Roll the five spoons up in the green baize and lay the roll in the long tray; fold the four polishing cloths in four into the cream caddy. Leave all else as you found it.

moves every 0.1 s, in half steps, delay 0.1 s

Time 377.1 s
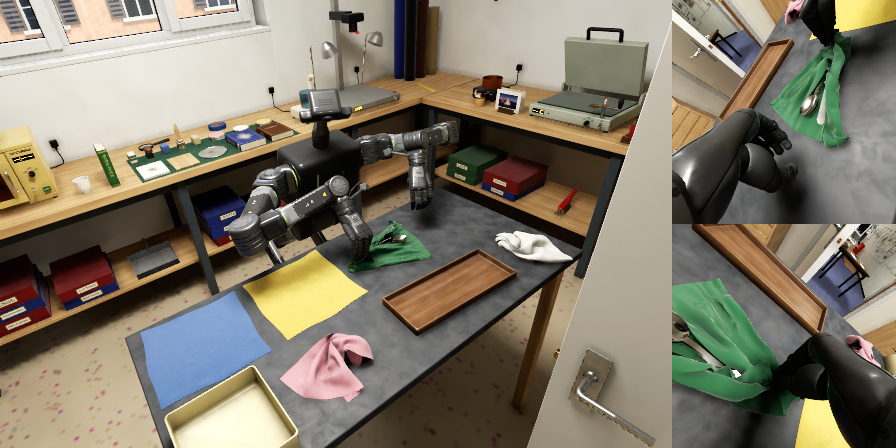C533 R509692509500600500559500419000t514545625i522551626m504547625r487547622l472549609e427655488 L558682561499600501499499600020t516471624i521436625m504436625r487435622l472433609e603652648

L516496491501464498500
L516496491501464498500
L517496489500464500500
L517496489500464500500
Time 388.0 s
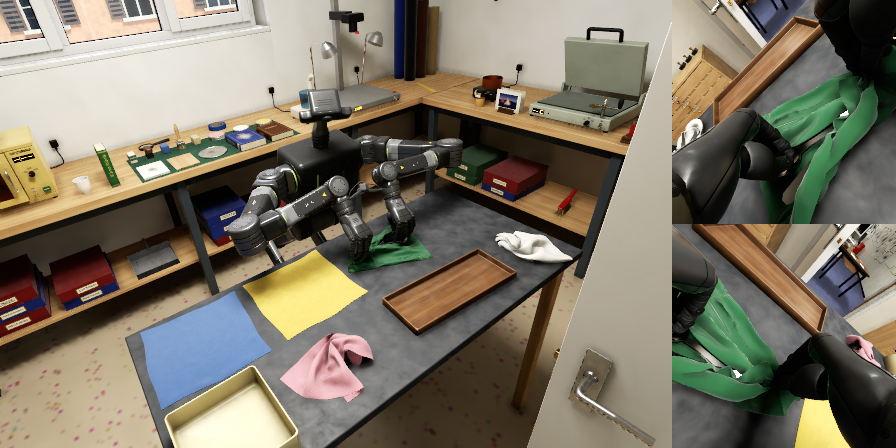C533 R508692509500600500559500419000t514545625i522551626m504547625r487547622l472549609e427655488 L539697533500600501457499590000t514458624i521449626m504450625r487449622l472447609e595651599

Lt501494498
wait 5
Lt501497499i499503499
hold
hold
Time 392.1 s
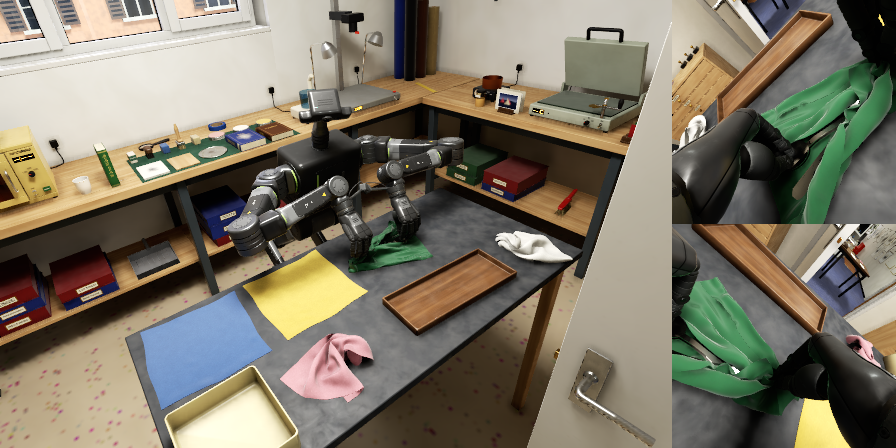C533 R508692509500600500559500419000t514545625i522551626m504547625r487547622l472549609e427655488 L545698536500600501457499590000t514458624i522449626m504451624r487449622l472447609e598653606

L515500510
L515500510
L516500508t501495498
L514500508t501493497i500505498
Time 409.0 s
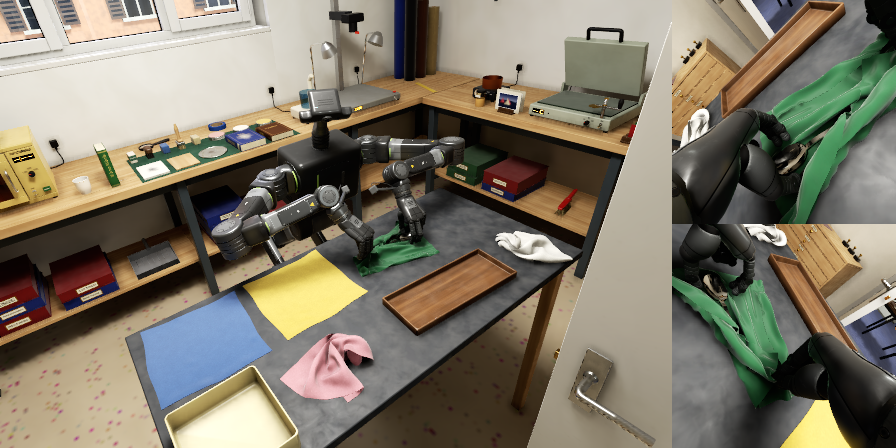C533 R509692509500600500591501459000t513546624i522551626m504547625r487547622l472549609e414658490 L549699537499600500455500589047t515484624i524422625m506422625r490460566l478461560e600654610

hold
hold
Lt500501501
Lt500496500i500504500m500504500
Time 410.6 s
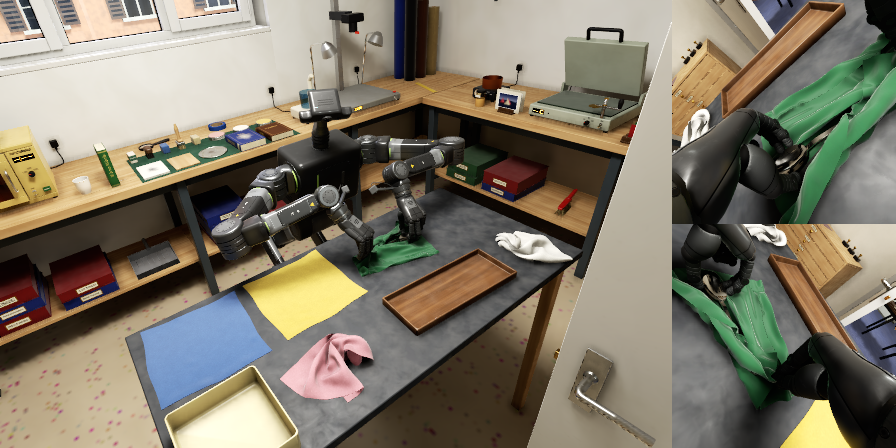C533 R509692509500600500591500459000t513546624i522551626m504547625r487547622l472549609e414658490 L549699537499600500455500589033t515483624i524434626m506435626r490460566l478461560e600654610

Lt500496500i499503499m500503499
Lt501490499i499506498m500507499r500500499l501500499
Lt501483497i498509497m500510497r500500497l501500497
Lt501479496i498511497m499511496
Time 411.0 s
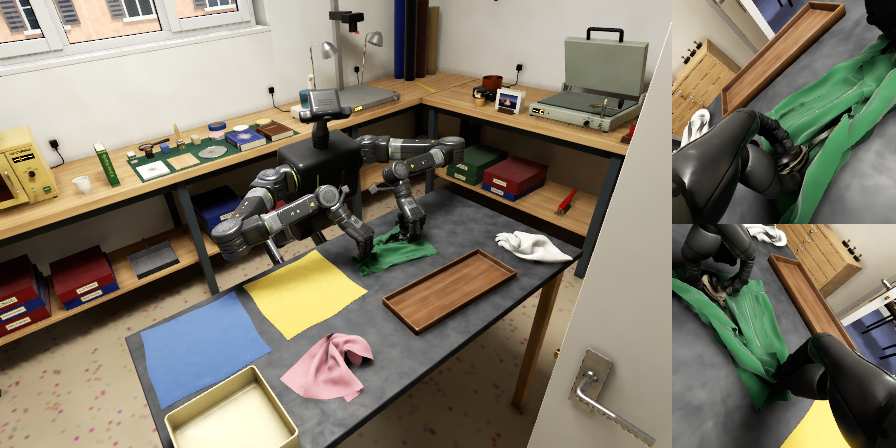C533 R509692509500600500591500459000t513546624i522551626m504547625r487547622l472549609e414658490 L549699537499600500455500589032t515483625i524435626m507437626r490460565l479461559e600654610

Lt501479496r500500497
Lr500500497l501500497
hold
Lr500500497
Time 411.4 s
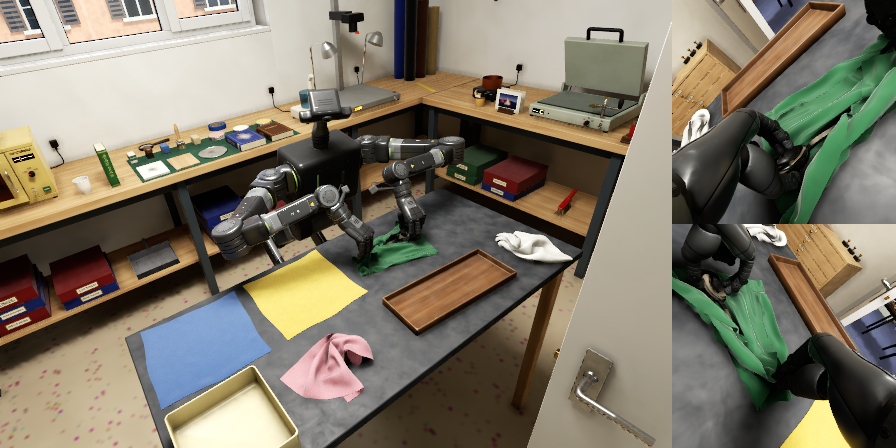C533 R509692509500600500591500459000t513546624i522551626m504547625r487547622l472549609e414658490 L549699537499600500455500589028t515480624i523438625m506437626r490460562l479461556e600654610

Lt501486497i500506498m500508497r500500497l500500498
Lt501489497m500508497l500500498
L499500502500498500500i500503500m500508498r500499497l500499498
Lt501489497m500509498
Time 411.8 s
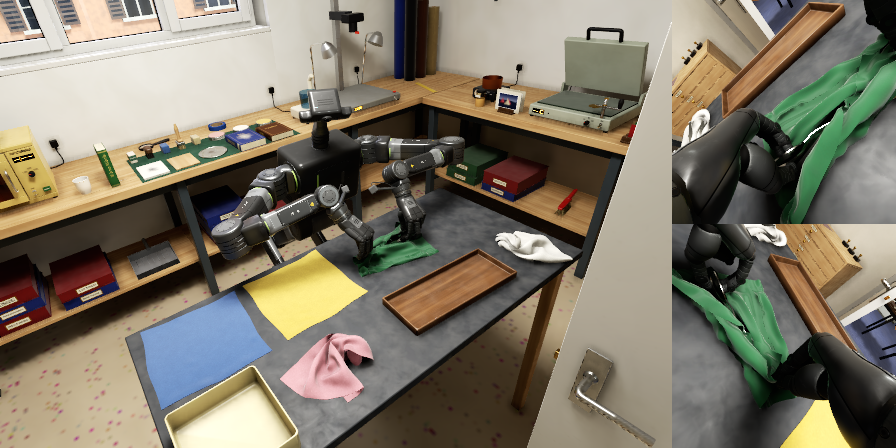C533 R509692509500600500591500459000t513546624i522551626m504547625r487547622l472549609e414658490 L549699537500600499455500589009t516469623i523447623m506442624r491460558l479461553e600654610

L499502502t501489497i499503500l500499499
Lt501488497i500504499m499510497r499499499l500499499
L499498502500500500500t501487496m499511496
Lt501486496i500504499r499499499l500499499
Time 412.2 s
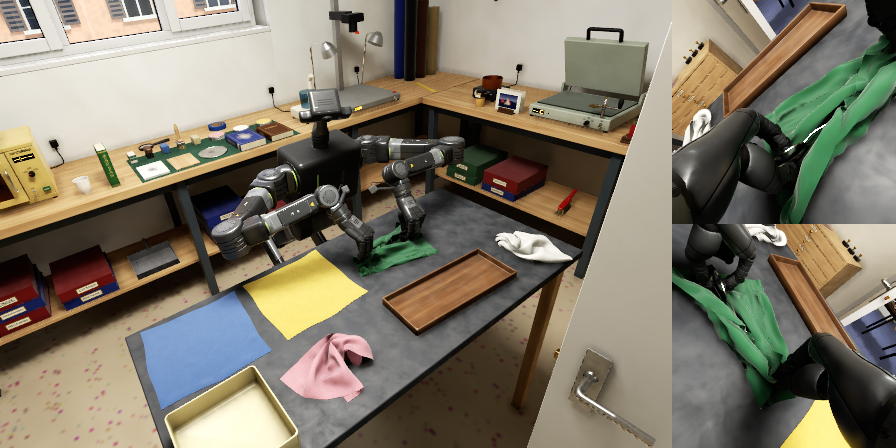C533 R509692509500600500591500459000t513546624i522551626m504547625r487547622l472549609e414658490 L549698537500600499455501589007t515469623i523449623m506444625r490459557l479459552e600654610

Lr500498499
Lm500510496
Lt501486496
Li499503499
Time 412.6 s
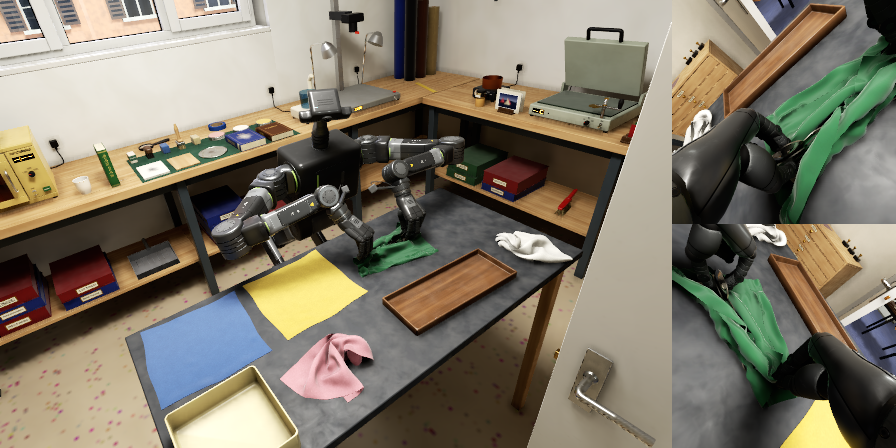C533 R509692509500600500591500459000t513546624i522551626m504547625r487547622l472549609e414658490 L549698537500600499455501589005t515468623i523451623m506445625r490457556l478459551e600654610

Lm499510496
Lt501486496i499504499
hold
Lt502485496m498510495
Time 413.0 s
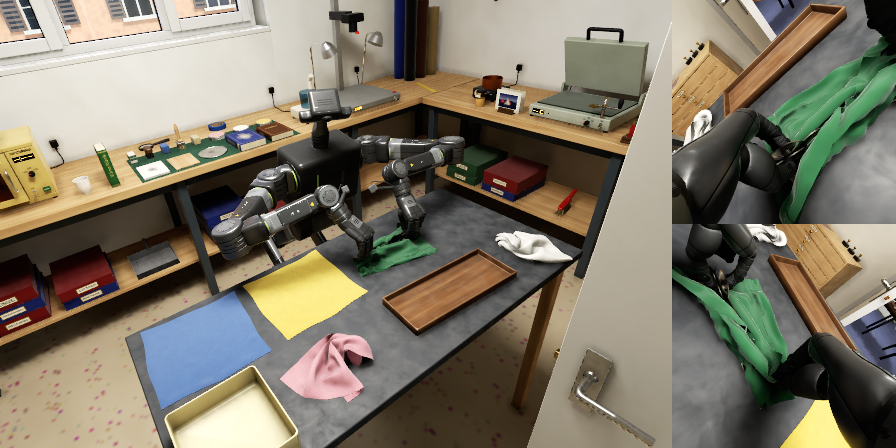C533 R509692509500600500591500459000t513546624i522551626m504547625r487547622l472549609e414658490 L549698537500600499455501589004t515468623i522451624m507446626r490457556l478459551e600654610

Li499504499m498510495
Lm499511495
hold
Li499505498
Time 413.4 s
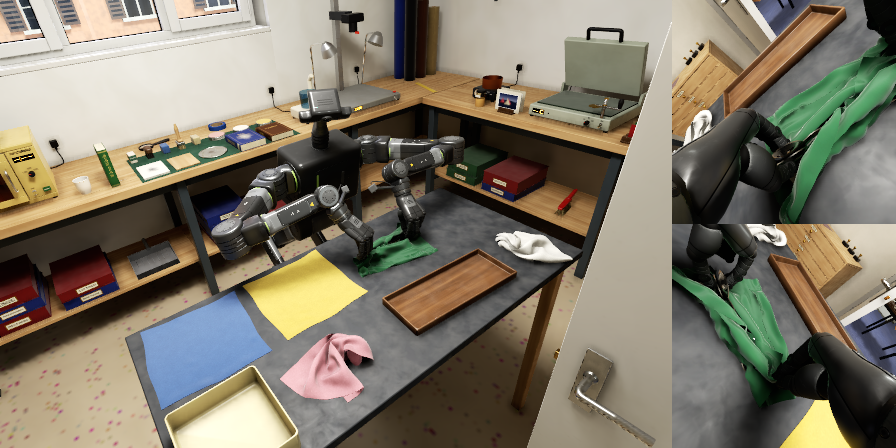C533 R509692509500600500591500459000t513546624i522551626m504547625r487547622l472549609e414658490 L549698537500600499455501589004t515468623i522451624m507447626r490457556l478459551e600654610

Lt502484495
Lm498511495
hold
hold
hold
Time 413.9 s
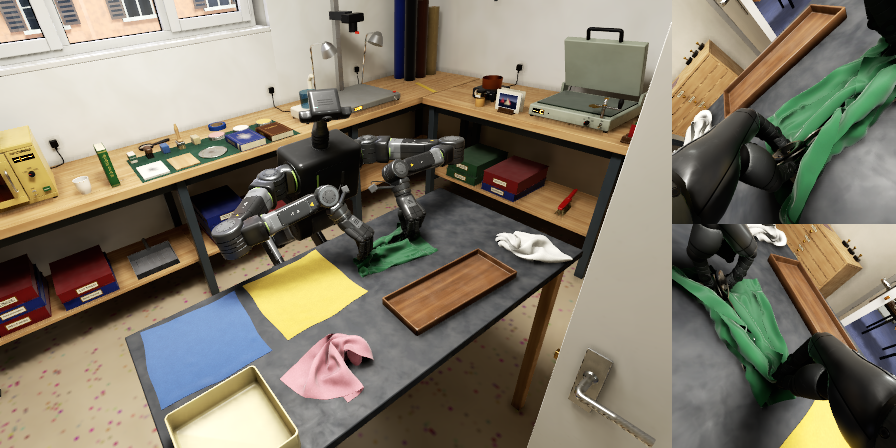C533 R509692509500600500591500459000t513546624i522551626m504547625r487547622l472549609e414658490 L549698537500600499455501589004t515468624i522451624m507447626r490457556l478459551e600654610

Li499505498
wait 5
Lt502481494i499506498m498512494
L501504503t502480494
L503502503
L506500507i499507497
L508498507
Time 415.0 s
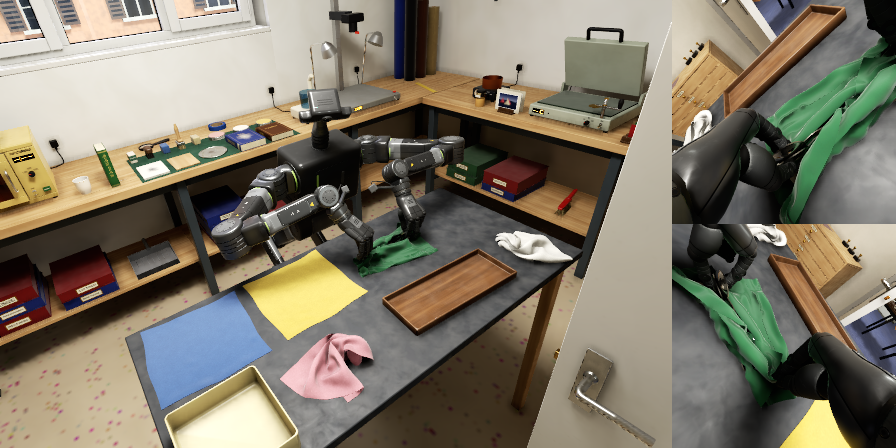C533 R508692509500600500591500459000t513546624i522551626m504547625r487547622l472549609e414658490 L549698537500600499455501589003t515468624i523452624m506447626r490457556l478459551e600654610

L510496508
L510494508t502479493m499513494
L510492508502500501500
L509492505i497507497
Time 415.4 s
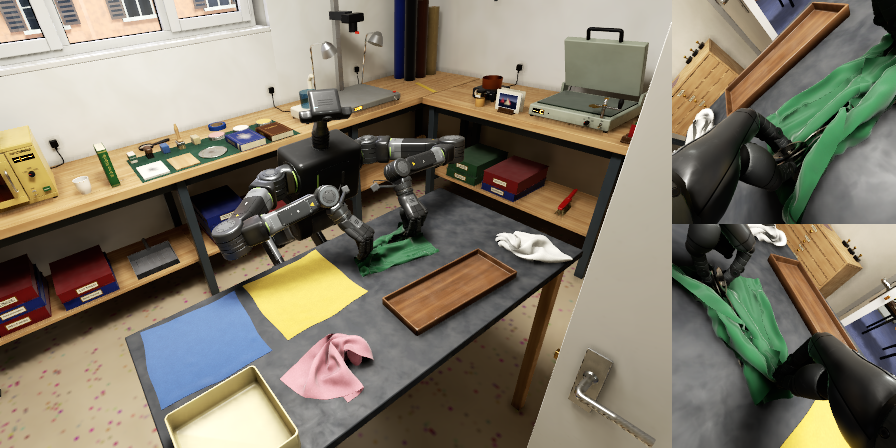C533 R509692509500600500591501459000t513546624i522551626m504547625r487547622l472549609e414658490 L551697538500600500455500589003t515468624i524452624m509449626r490457556l478459551e601653612

L507494505t502478493m496512494
hold
hold
R499498502 L499498502m499513493
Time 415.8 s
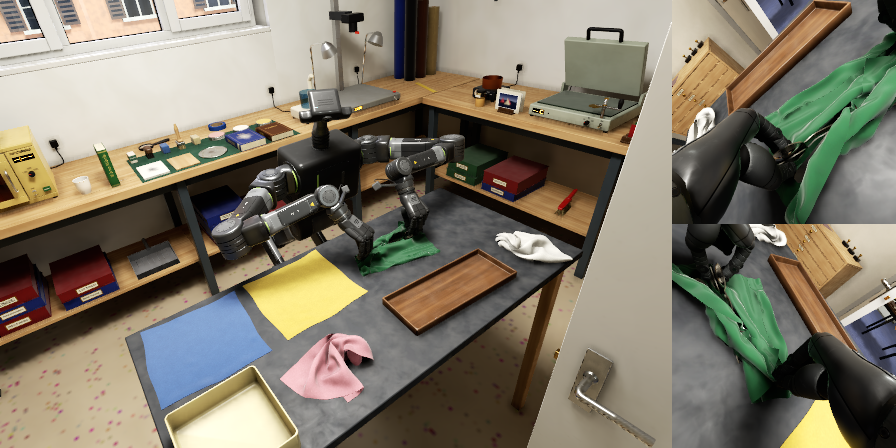C533 R509692509500600500591500459000t513546624i522551626m504547625r487547622l472549609e414658490 L552697539499600500455499589003t514468624i523452624m505448627r490457556l478459551e601653613

hold
hold
Lt505477492
hold
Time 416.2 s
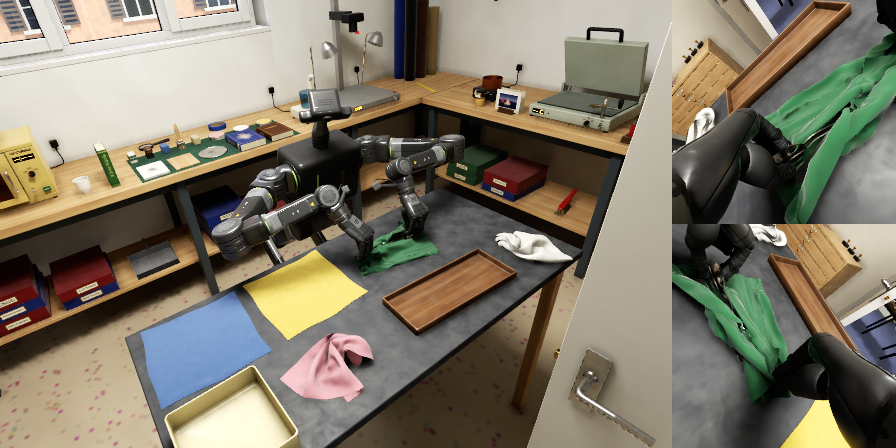C533 R509692509500600500591500459000t513546624i522551626m504547625r487547622l472549609e414658490 L552697539499600500455499589003t512469625i523453624m502449626r490457556l478459551e601653613

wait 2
Lm503513493
hold
Lt504477492i498507497m502512494
Lm498509495
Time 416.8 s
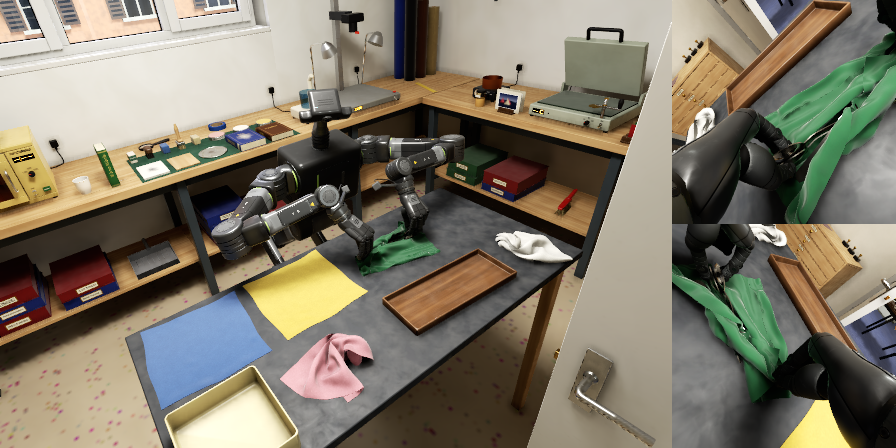C533 R509692509500600500591501459000t513546624i522551626m504547625r487547622l472549609e414658490 L552697539499600500455499589002t514469625i523452624m509450626r490457556l478459551e601653613

Li498508497m497509496
hold
hold
Lt504477492m498510494
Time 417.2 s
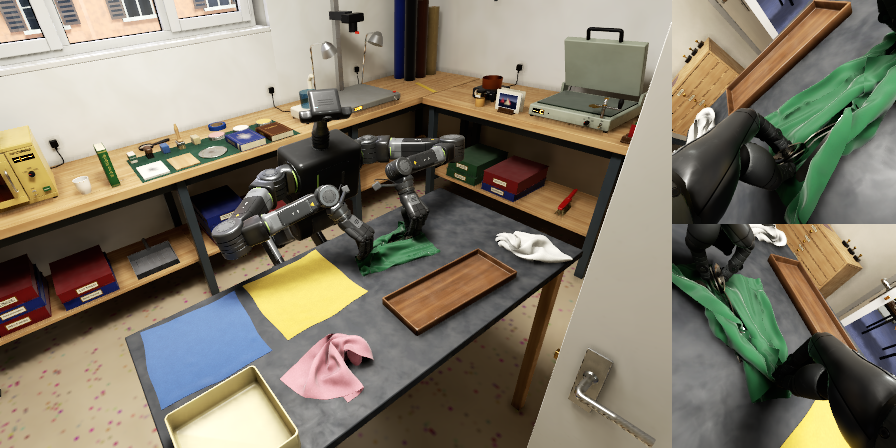C533 R509692509500600500591500459000t513546624i522551626m504547625r487547622l472549609e414658490 L552697539499600500455500589003t513469625i524452625m508449626r490457556l478459551e601653613

Li497508496
hold
Lt504477492m497510495
hold
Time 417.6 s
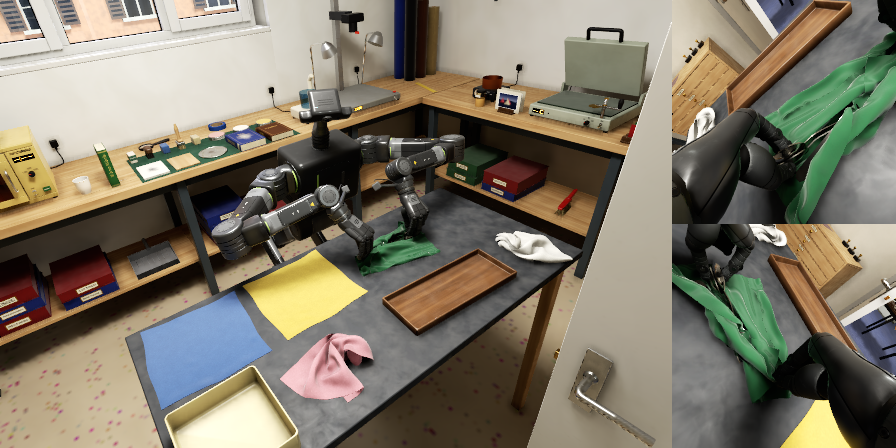C533 R509692509500600500591500459000t513546624i522551626m504547625r487547622l472549609e414658490 L552697539499600500455500589002t513469625i524453624m508450626r490457556l478459551e601653613

Lt505477492
hold
hold
hold
Lt506477492
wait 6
Li497508496
Lt506477492
hold
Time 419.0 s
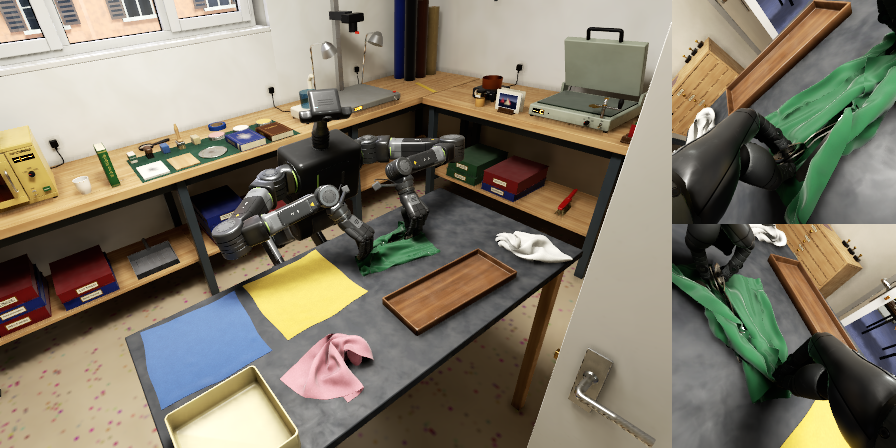C533 R509692509500600500591500459000t513546624i522551626m504547625r487547622l472549609e414658490 L552697539499600500455499589003t513469625i523453624m506449626r490457556l478459551e601653613

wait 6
L501498503
L505498504
L508496507t507477492
L510496508
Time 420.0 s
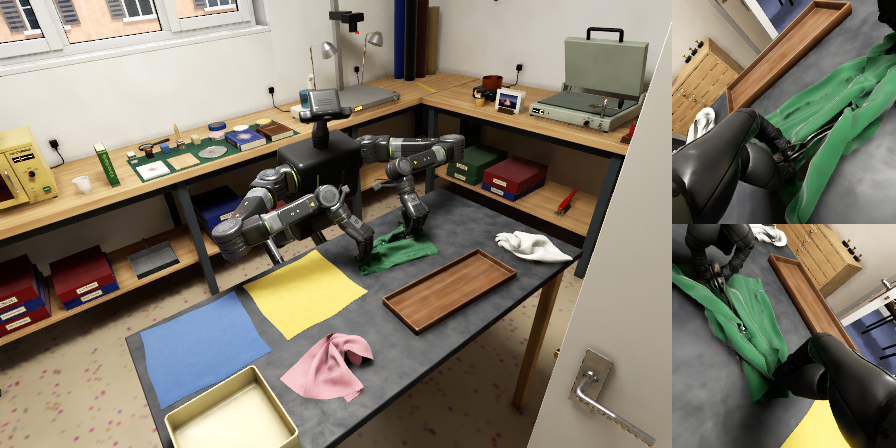C533 R509692509500600500591500459000t513546624i522551626m504547625r487547622l472549609e414658490 L553697539499600500455500589003t513469625i523452624m506449626r490457556l478459551e601653614

L510496508
L512498509
L512498509
L512496509
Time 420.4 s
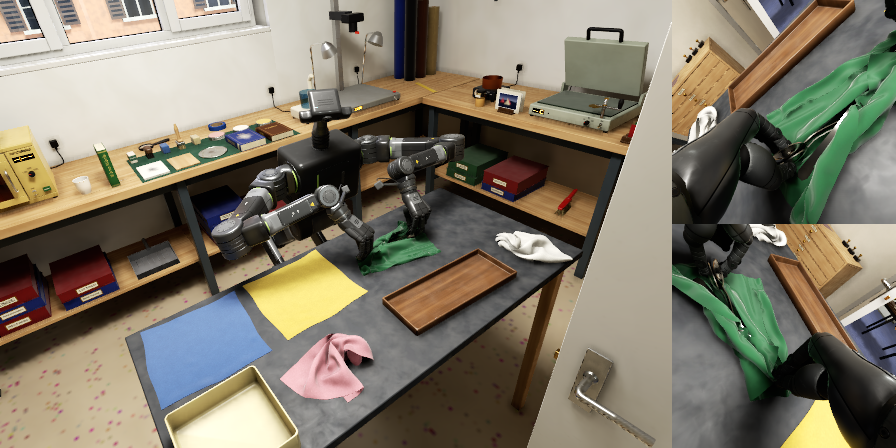C533 R509692509500600500591500459000t513546624i522551626m504547625r487547622l472549609e414658490 L555696540499600500455500589003t514469625i523452624m506449626r490457556l478459551e602654617

L512496509
L512496507t506476492
L512496507
L512496509
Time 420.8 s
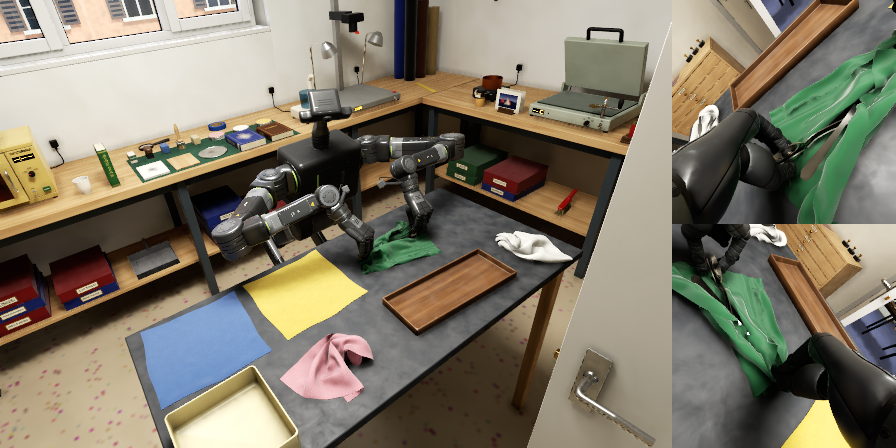C533 R509692509499600500591501459000t513546624i522551626m504547625r487547622l472549609e414658490 L557696541499600500455500589003t514469625i523452624m506449626r490457556l478459551e603654620

L510496508t506477492i497509496
L510498508
L511498506
L510496508
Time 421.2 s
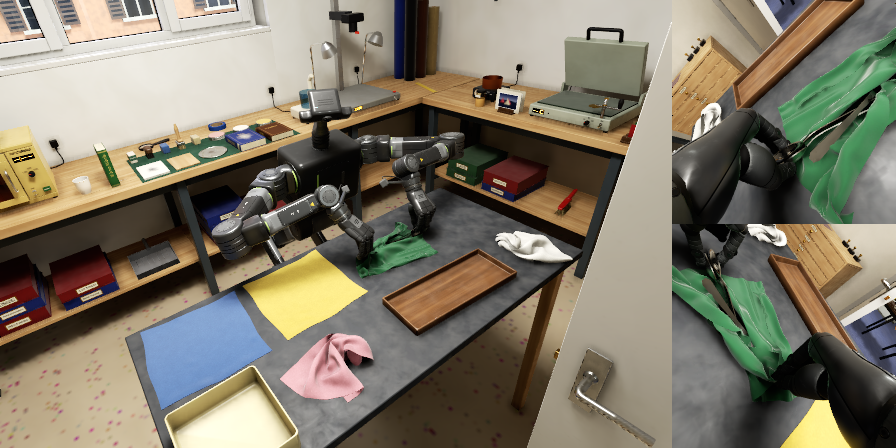C533 R509692509500600500591500459000t513546624i522551626m504547625r487547622l472549609e414658490 L559696542499600500455499589003t514468625i522451624m506449626r490457556l478459551e603654622

L510496508i499509496
L510496508
L511496506t505477492m500510495
L511496506m500509495
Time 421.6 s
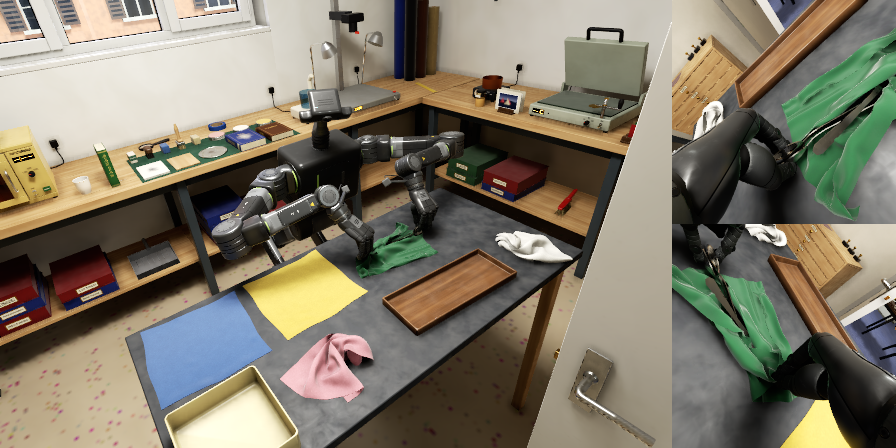C533 R509692509500600500591501459000t513546624i522551626m504547625r487547622l472549609e414658490 L561696544499600500455499589003t515468625i522451625m506450626r490457556l478459551e604654625

L510496508i498510496
L510496508m498508496
L510496508t503477491
L510496508
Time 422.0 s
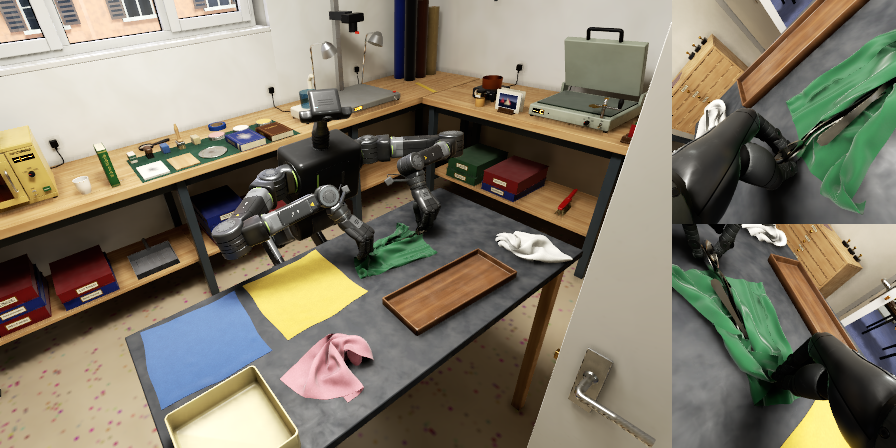C533 R509692509500600500591501459000t513546624i522551626m504547625r487547622l472549609e414658490 L563696545499600500455499589003t515468625i522451625m508450626r490457556l478459551e604654627

L510498508
L510498508
L511496506t503477492
L511496506
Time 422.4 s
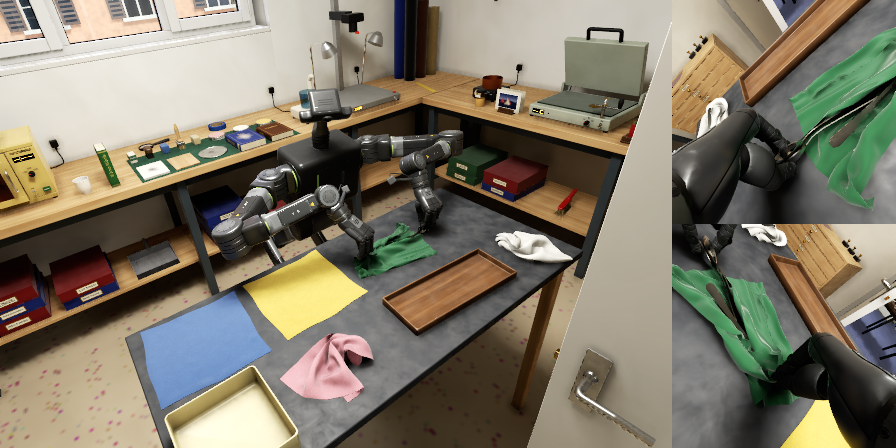C533 R509692509500600500591501459000t513546624i522551626m504547625r487547622l472549609e414658490 L566696546499600500455499589003t515468624i522451625m507450626r490457556l478459551e604655630

L510496508
L510496508
L510496508499500497500
L509496505
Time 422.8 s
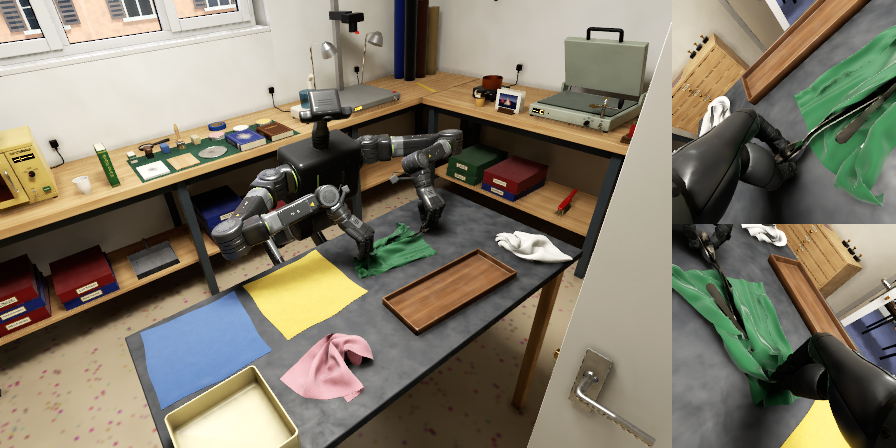C533 R509692509500600500591501459000t513546624i522551626m504547625r487547622l472549609e414658490 L568695547499600500455500589003t515469625i522451625m507450626r490457556l478459551e604655633

L506498507
L505498504
Lt503477492
hold
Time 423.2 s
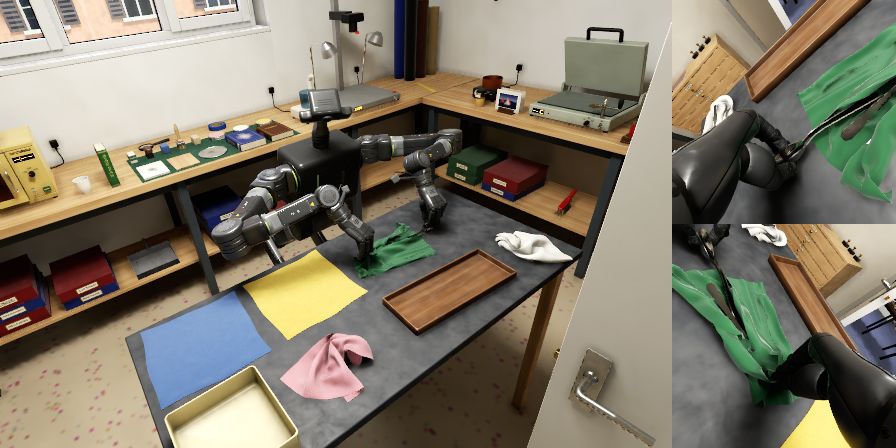C533 R509692509500600500591501459000t513546624i522551626m504547625r487547622l472549609e414658490 L570695548500600500455500589003t515469625i522451625m507450626r490457556l478459551e604655635

L499496502
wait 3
L503496503t502477492m498507497
L509496505
L517496511
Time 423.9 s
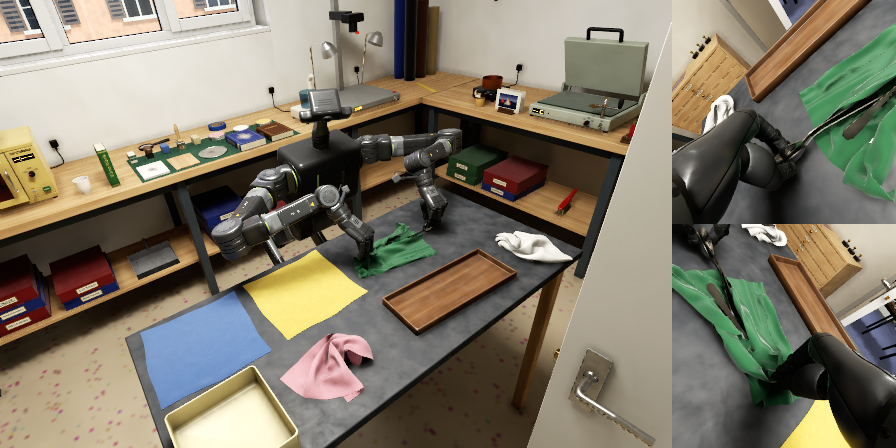C533 R509692509500600500591501459000t513546624i522551626m504547625r487547622l472549609e414658490 L570695548501600500455500589003t514469624i522451625m506450626r490457556l478459551e604655635

L526496516m500508496
L535496520i499509496e498498540
L541494522e496498544
L543494523m498508496e495498543
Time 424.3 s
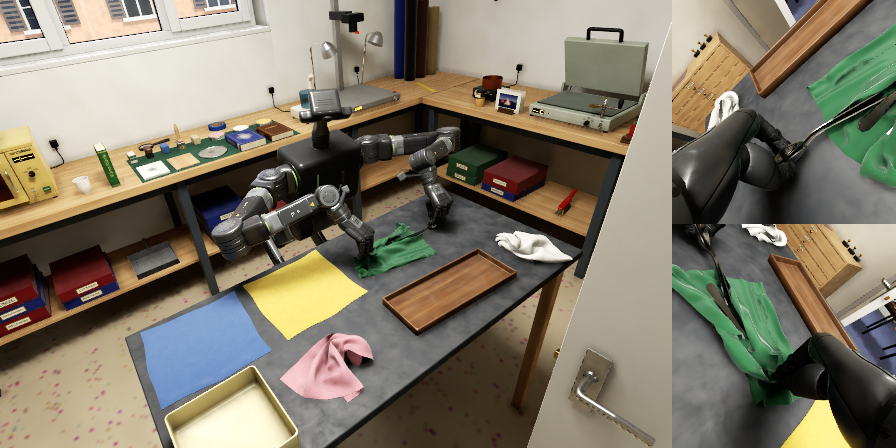C533 R509692509499600500591501459000t513546624i522551626m504547625r487547622l472549609e414658490 L576695551500600500455500589003t514469625i523452625m508450626r490457556l478459551e604655641

L540494524e494500545
L540496524
L543494523502500501500
L545496521503500503500
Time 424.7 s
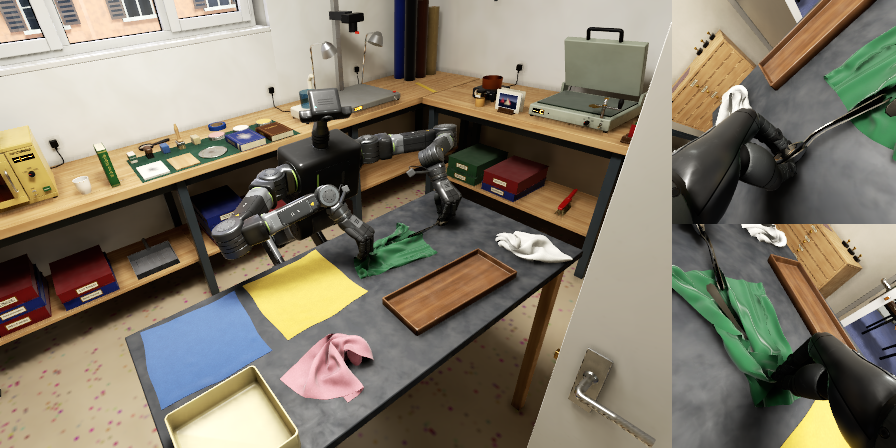C533 R509692509500600500591500459000t513546624i522551626m504547625r487547622l472549609e414658490 L585694555500600500455500589003t514469625i523452625m506449627r490457556l478459551e603655650

L549492518505498504500
L552492515511496506500
L555490514514496508500
L555492512518494509500
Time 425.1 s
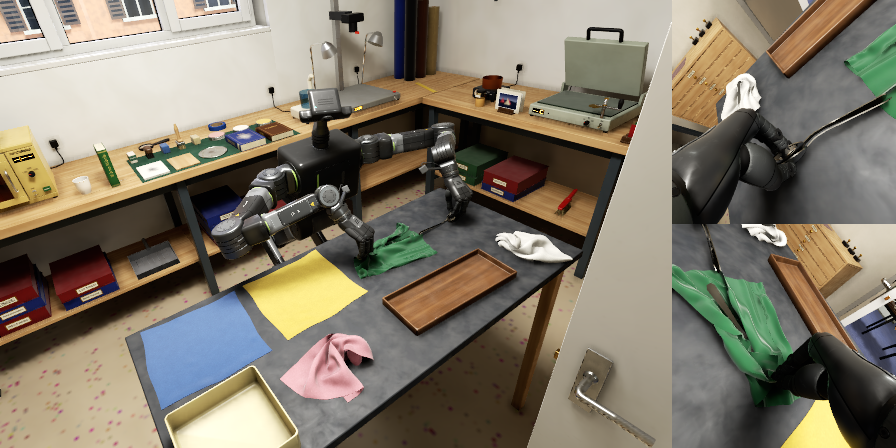C533 R509692509499600500591501459000t513546624i522551626m504547625r487547622l472549609e414658490 L596693559496600507453492588003t514469625i523452625m506449627r490457556l478459551e602655654

L558492511520494510500
L557492509520494510500
L553494507521494512500t503477492i497509496
L548498503523492513500
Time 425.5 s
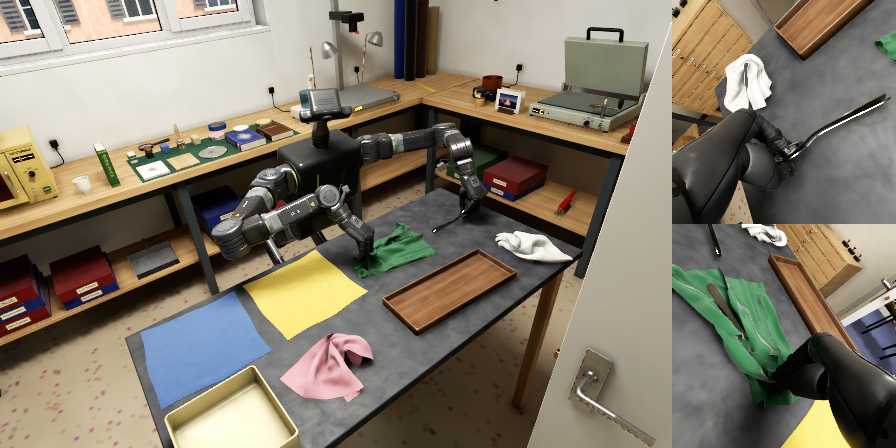C533 R509692509499600500591501459000t513546624i522551626m504547625r487547622l472549609e414658490 L606693561490598518451479585003t514469625i523452625m506450627r490457556l478459551e603655651

L544502497524492515500e506486449
L538506491528492517500
L532506489528492517500
L526508488526492516500
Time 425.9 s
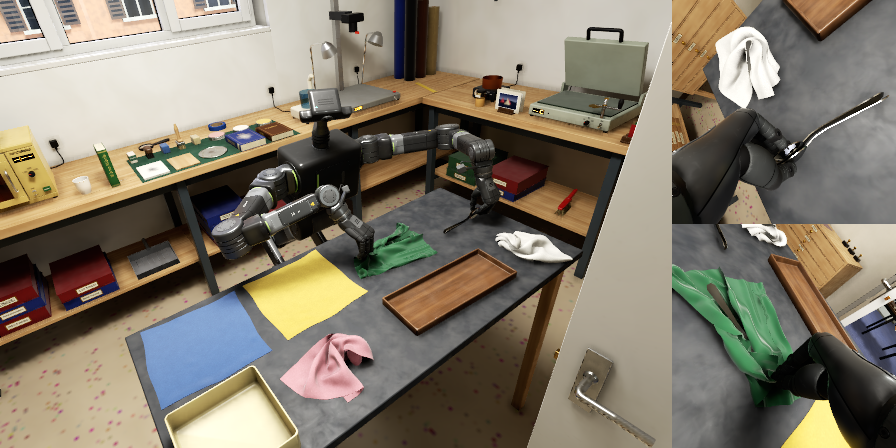C533 R509692509499600500591501459000t513546624i522551626m504547625r487547622l472549609e414658490 L614694561477591534450459576003t514469625i523452625m506450626r490457556l478459551e604653642

L523506490522494515500
L515504493517496513500
L510502495511496506500
L504500500506498502500
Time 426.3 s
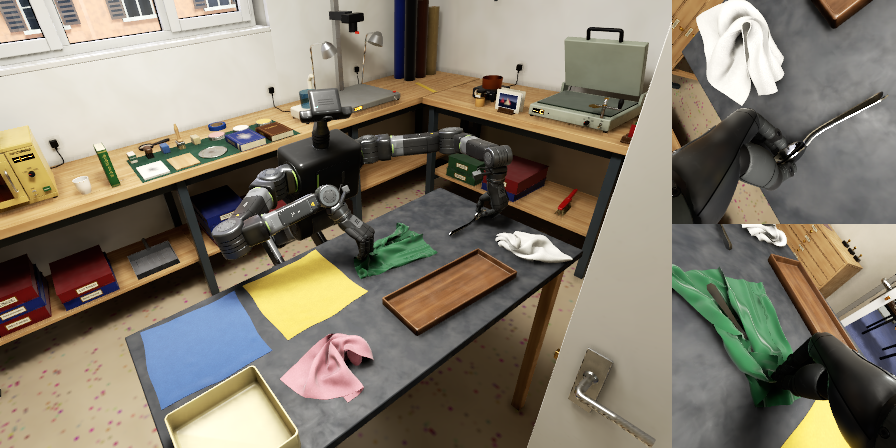C533 R509692509499600500591501459000t513546624i522551626m504547625r487547622l472549609e414658490 L618695559467583546452444567003t514469625i523452625m506450626r490457556l478459551e604652630

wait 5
L498496499
hold
hold
hold
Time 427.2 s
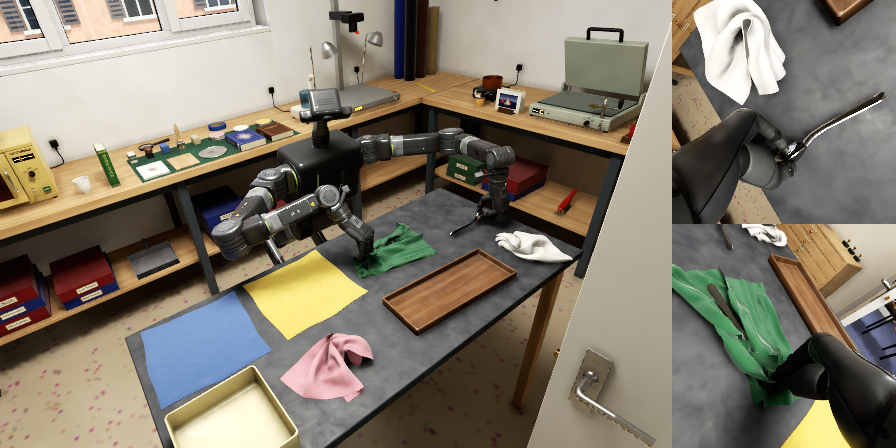C533 R509692509499600500591501459000t513546624i522551626m504547625r487547622l472549609e414658490 L619695559466582547452442566003t514469624i523452625m506450627r490457556l478459551e604652628

hold
L497498501
L497500501
L497502501
L497504501
L497506501
L497506501
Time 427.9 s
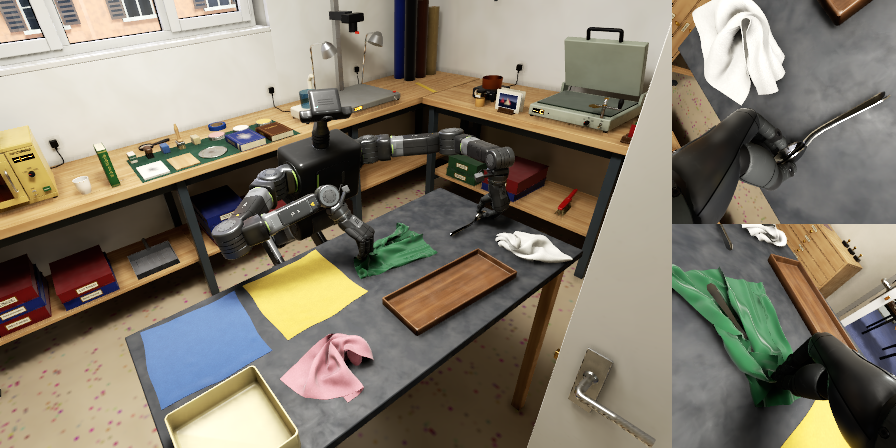C533 R509692509499600500591501459000t513546624i522551626m504547625r487547622l472549609e414658490 L619696559466582547452443566003t514469624i522452625m506449627r490457556l478459551e604652628

L497506501m500508496
L497506501
L499506502
L497496501
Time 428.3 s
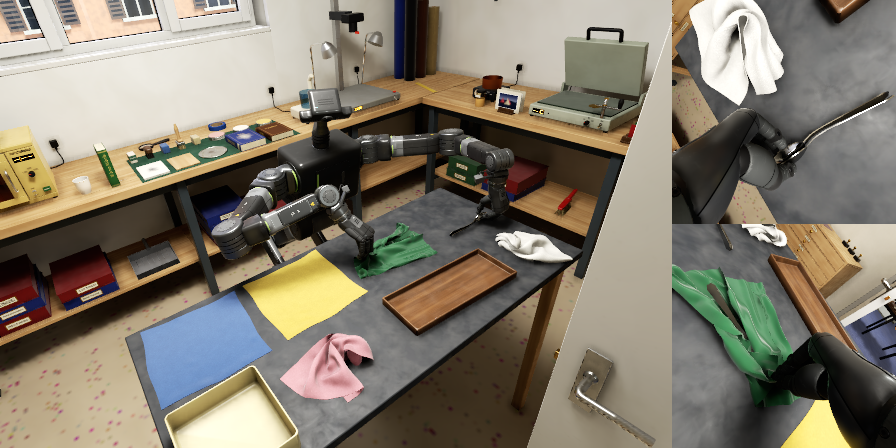C533 R509692509499600500591500459000t513546624i522551626m504547625r487547622l472549609e414658490 L619697559466582546452443566003t514469625i522452625m507450626r490457556l478459551e604653628

L497496501
hold
hold
hold
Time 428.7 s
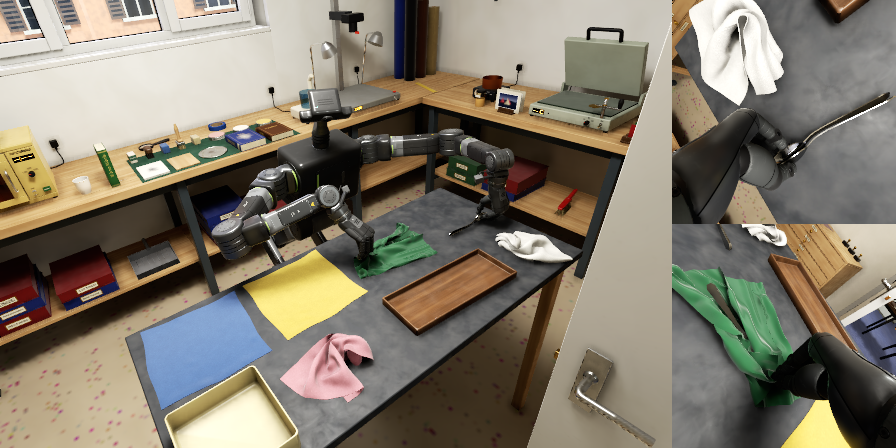C533 R509692509499600500591501459000t513546624i522551626m504547625r487547622l472549609e414658490 L619697559466582547452442566003t514469625i522452625m507450627r490457556l478459551e604653628

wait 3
L499500502
L499502502
hold
L497504501
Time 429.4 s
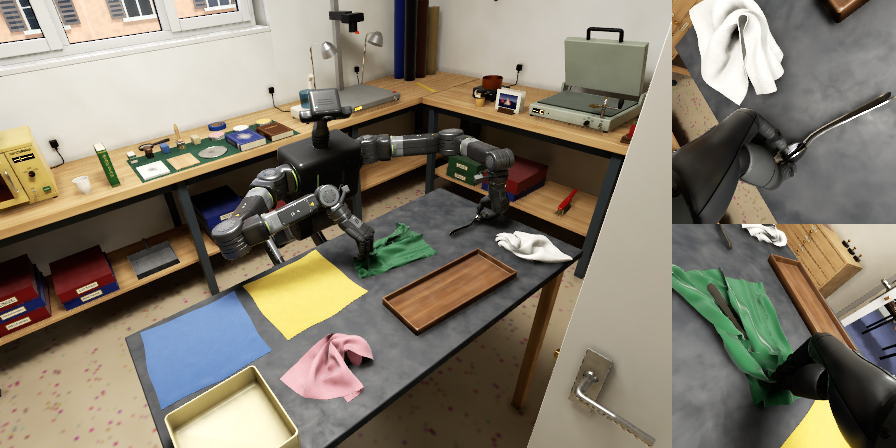C533 R509692509500600500591500459000t513546624i522551626m504547625r487547622l472549609e414658490 L619697559466582547452443566003t514469625i522452625m507450627r490457556l478459551e604653628

L497506501
L499498502
Lt504476492
hold
L497498501
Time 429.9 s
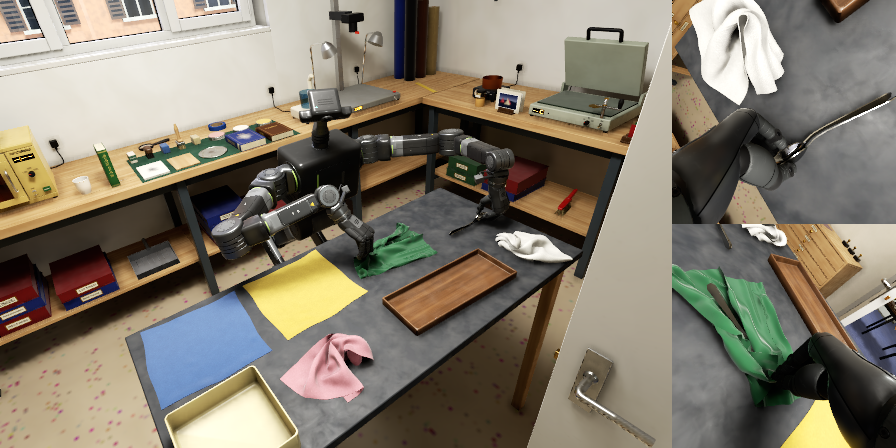C533 R509692509499600500591501459000t513546624i522551626m504547625r487547622l472549609e414658490 L619697559466582547452442566003t514469625i522452624m507450626r490457556l478459551e604653628

hold
hold
Lt503480493i499507497m498507497
Lt501491498i499503499m499503499
Lt500501500i499500500m501500500
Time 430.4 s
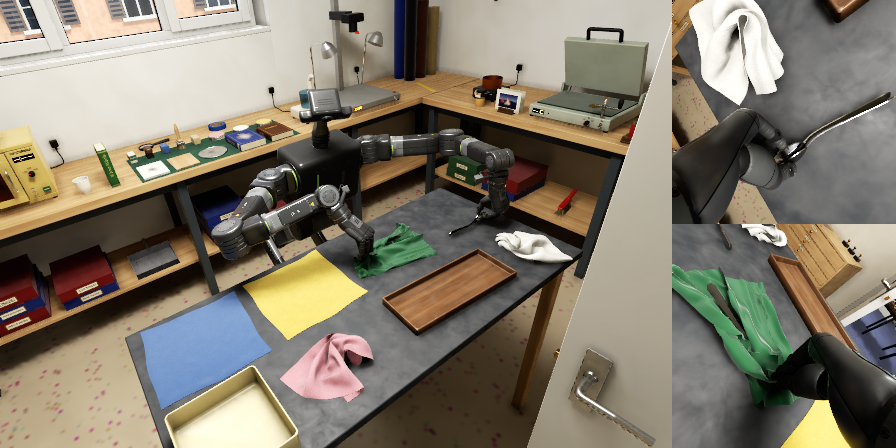C533 R509692509499600500591501459000t513546624i522551626m504547625r487547622l472549609e414658490 L619697559466582547452442566003t514469625i523452625m507450627r490457556l478459551e604653628

Lt500501500i500499500m501499500
Lt500501500i500498500m500498500
Lt500501500i500497500m500497500
Lt500503499i500494500m500494499
